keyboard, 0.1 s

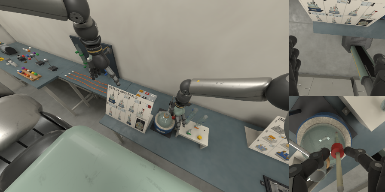R 215 638 330, -1 100 -3, 40 -3 -92, 24, tips 0 -21 144, 23 86 142, 0 20 146, -23 87 141. L -205 342 402, 0 100 0, 90 0 -43, 126, tips 0 76 145, 23 -74 147, 0 -74 147, -23 -74 147. Base. Camera 831, 0 77 64, 100 0 0

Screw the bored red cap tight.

R> z3 thumb 0 -1 0 index 0 5 -4 ring 0 4 -3
